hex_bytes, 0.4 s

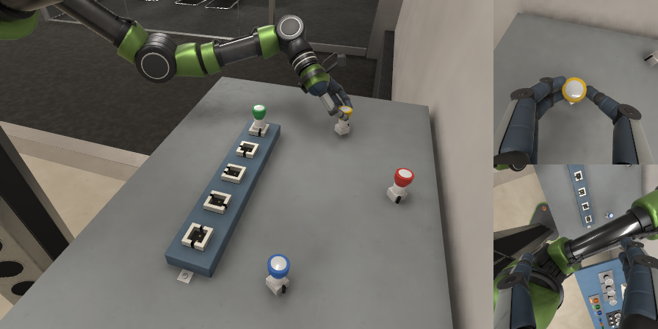R -225 -50 392, 10 99 3, 85 -7 -52, 126, tips 0 -75 146, 12 74 147, -12 74 147. L 237 446 699, 68 71 -17, -24 0 -97, 25, tips 0 20 144, 12 -22 147, -12 -22 147. Base. Camera 1376, -2 66 75, 100 3 0

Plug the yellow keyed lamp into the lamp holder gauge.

8008008008008008000008008008008008008008008008008138127F8BCB7E7447EA7800800800800800800800800800800800800
